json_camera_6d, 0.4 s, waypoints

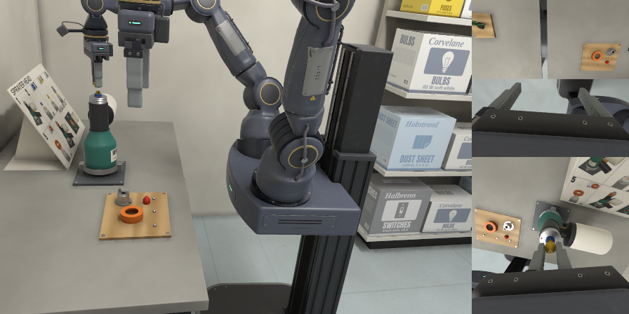R -414 -225 1169, -10 92 39, -51 -38 77, 20. L -156 -109 630, -10 92 39, -12 -40 91, 110. Base. Camera 595, 10 -92 -39
{"right": {"position": [-0.414, -0.225, 1.169], "rotation": [-0.853, 0.125, -0.506, -0.512, -0.381, 0.770], "gripper": 0.020}, "left": {"position": [-0.156, -0.109, 0.630], "rotation": [-0.988, -0.039, -0.150, -0.122, -0.400, 0.908], "gripper": 0.110}, "base": [0.000, 0.000, 0.000]}

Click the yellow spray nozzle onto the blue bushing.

{"right": {"position": [-0.415, -0.210, 1.175], "rotation": [-0.854, 0.123, -0.506, -0.511, -0.384, 0.769], "gripper": 0.011}, "left": {"position": [-0.156, -0.109, 0.629], "rotation": [-0.988, -0.040, -0.151, -0.122, -0.399, 0.909], "gripper": 0.110}, "base": [0.000, 0.000, 0.000]}
